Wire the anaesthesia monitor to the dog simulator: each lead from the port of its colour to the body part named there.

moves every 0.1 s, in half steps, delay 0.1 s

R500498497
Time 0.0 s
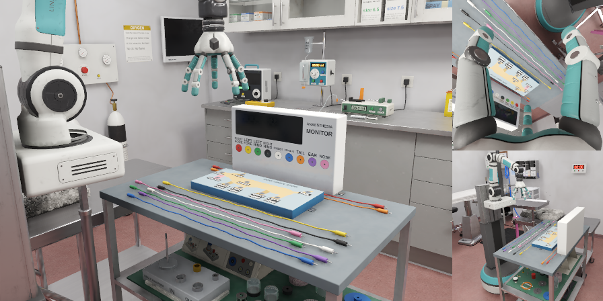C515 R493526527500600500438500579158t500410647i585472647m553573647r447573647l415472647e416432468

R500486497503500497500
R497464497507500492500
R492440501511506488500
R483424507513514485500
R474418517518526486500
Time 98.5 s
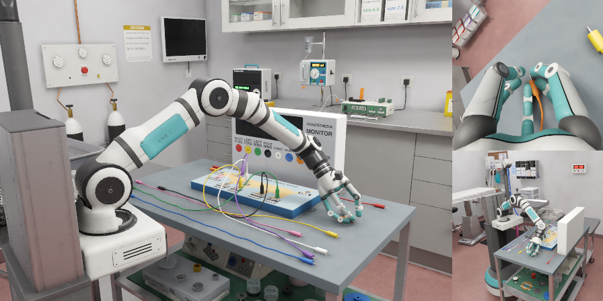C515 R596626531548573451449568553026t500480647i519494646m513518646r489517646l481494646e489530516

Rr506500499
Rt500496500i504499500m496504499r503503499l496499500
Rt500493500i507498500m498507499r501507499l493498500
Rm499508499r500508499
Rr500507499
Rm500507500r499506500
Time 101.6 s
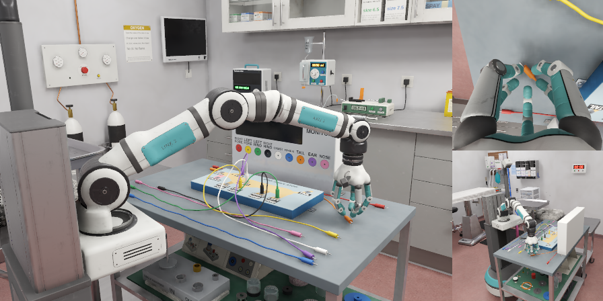C515 R593624534500600499487501599034t500475646i523493646m514520646r485520647l476492647e499537503

R498520499t500505500i495501500m498496500r503496500l505501500
R498512499r503496500
R498504496t500499500m497496500r503496500l504502500
R498500496t500499499i500500499m500500499r501499499l501501499
Rt500501500i499501499m499500499r501498499l501501499
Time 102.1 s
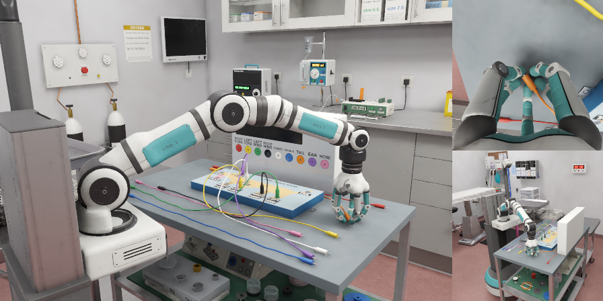C515 R593628533500600499487501599026t500479646i519493647m513517647r488517647l481493647e500538503

Rt500502500
hold
R498498499498498499500
R499496502484490497500
R500494506468480493500
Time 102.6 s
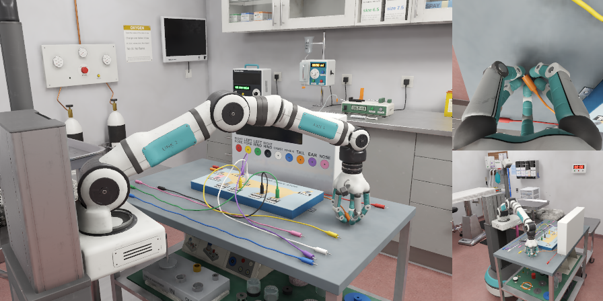C515 R593628533500600497485503599025t500479646i518494646m512517646r488516646l481494646e500539504

R501492508457474489500
R499492510451472486500
R496492510449472482500
R495492509449470479500
R494492510453470477500
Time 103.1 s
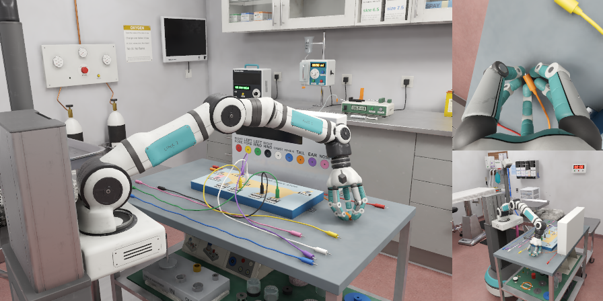C515 R594627534515591462467541585025t500479646i518494646m512517646r488515646l481494646e497541514

R494494510459474477500
R496498505475484486500
hold
hold
R500498497
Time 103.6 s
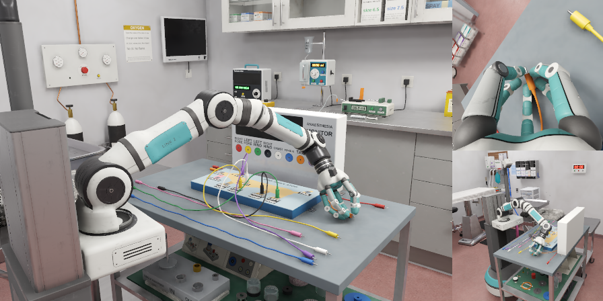C515 R594626536536573442461568562025t500479646i518494646m512517646r488515646l481494646e492540521

hold
R500498497506504502500t500503498i496501498m497496498r503497497l504501498
R501498493522514511500t500509496i489503494m492489494r508490493l512504494
R504498490534522519500t500514493i481506489m488483489r512484488l519506489
R505498488537522519500t500513493i482506489m488484488r512485488l518506489
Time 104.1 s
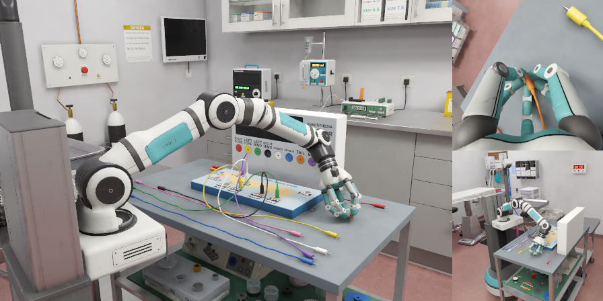C515 R594626535528581448462559572014t500484644i513496643m509512643r491511643l488496643e493540520

R502500491531518514500m490488491r510488491l514505491
R498498496516510506500t500508495m491489491l513505491
R498498499503502500500
R499496502496496499500
R497496500494496498500
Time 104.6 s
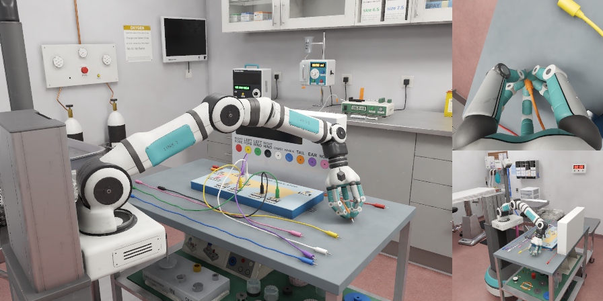C515 R594626535517590460465544583010t500487643i512496642m508510642r492509642l489496642e496541515

R497498500494496498500
R498498499494498498500
hold
hold
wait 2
R497484500501498498500i485506490
